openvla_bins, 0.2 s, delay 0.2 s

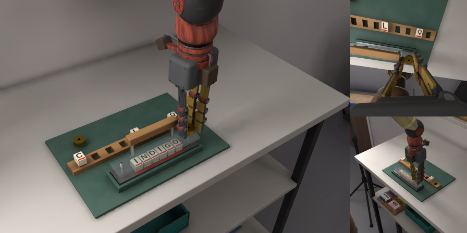R 30 18 797, -3 77 64, 66 -46 59, 26. Camera 597, 3 -77 -64

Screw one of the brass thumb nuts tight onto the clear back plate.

127 128 128 130 68 79 79
